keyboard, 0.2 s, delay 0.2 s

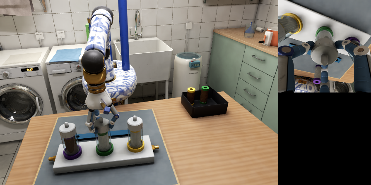R -150 478 640, 0 100 -1, -100 0 4, 51, tips 0 -34 146, 30 16 146, -28 16 146. Base. Camera 1507, -1 47 88, 100 2 0

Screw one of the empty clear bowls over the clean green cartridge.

> d1 s1 e24 x15
